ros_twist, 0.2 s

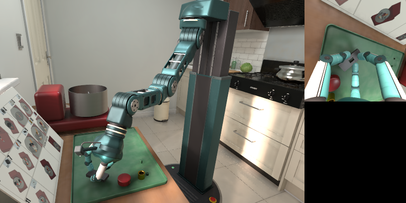R 674 185 49, 27 -39 -88, -46 -86 24, 25, tips 0 -23 153, 13 8 150, -21 12 153. Base. Camera 824 664 445, -58 -76 -31, -80 60 4

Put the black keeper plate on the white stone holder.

twist: {linear: {x: 0.000, y: 0.005, z: 0.038}, angular: {x: 0.00, y: 0.00, z: 0.00}}
gripper: {position: 0.010}
thumb: {thumb_x: 0.000, thumb_y: 0.000, thumb_z: 0.000}
index: {index_x: 0.000, index_y: 0.000, index_z: 0.000}
middle: {middle_x: 0.000, middle_y: 0.000, middle_z: 0.000}
cmd_vel: {linear: {x: 0.000, y: 0.000}, angular: {z: 0.00}}
